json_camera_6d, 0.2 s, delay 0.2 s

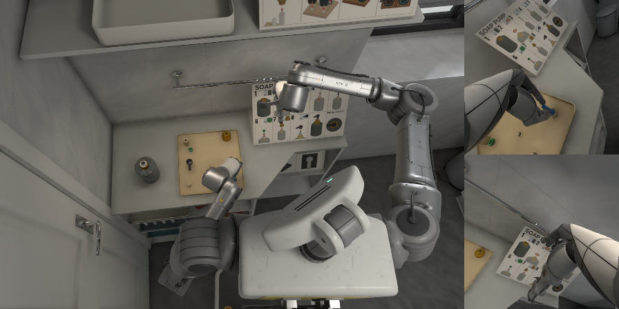R 165 -178 1208, 0 42 91, 0 -91 42, 104, tips 9 -10 133, 25 112 135, 7 113 135, -11 113 131. L 9 89 1416, 2 38 92, -51 80 -32, 5, tips 16 -34 134, 17 -64 136, 7 -47 80, -11 -43 71. Camera 1388, 0 -41 -91
{"right": {"position": [0.165, -0.178, 1.208], "rotation": [-1.000, 0.000, 0.003, 0.001, -0.909, 0.417], "gripper": 0.104, "thumb": [0.009, -0.010, 0.133], "index": [0.025, 0.112, 0.135], "middle": [0.007, 0.113, 0.135], "ring": [-0.011, 0.113, 0.131]}, "left": {"position": [0.009, 0.089, 1.416], "rotation": [0.863, 0.461, -0.208, -0.505, 0.802, -0.320], "gripper": 0.005, "thumb": [0.016, -0.034, 0.134], "index": [0.017, -0.064, 0.136], "middle": [0.007, -0.047, 0.080], "ring": [-0.011, -0.043, 0.071]}}

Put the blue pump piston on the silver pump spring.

{"right": {"position": [0.165, -0.178, 1.209], "rotation": [-1.000, 0.000, 0.003, 0.001, -0.909, 0.416], "gripper": 0.104, "thumb": [0.009, -0.010, 0.133], "index": [0.025, 0.112, 0.135], "middle": [0.007, 0.113, 0.135], "ring": [-0.011, 0.113, 0.131]}, "left": {"position": [0.009, 0.090, 1.418], "rotation": [0.867, 0.453, -0.206, -0.497, 0.805, -0.322], "gripper": 0.000, "thumb": [0.016, -0.037, 0.133], "index": [0.018, -0.059, 0.135], "middle": [0.007, -0.047, 0.079], "ring": [-0.011, -0.043, 0.071]}}
